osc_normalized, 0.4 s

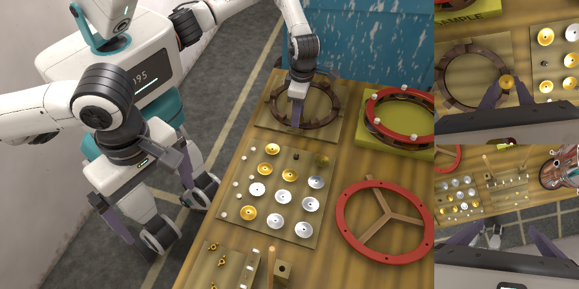R 470 -200 318, 0 0 -100, 0 -100 0, 128. L 394 352 47, 0 0 -100, 37 -93 0, 43. Base. Camera 782 -298 820, -50 41 -76, 72 69 -11

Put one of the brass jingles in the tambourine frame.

[0.000, 0.000, 0.000, 0.000, 0.000, 0.000, -1.00, 0.002, 0.000, -0.090, 0.000, 0.000, 0.000, 0.38, 0.000, 0.000, 0.000]
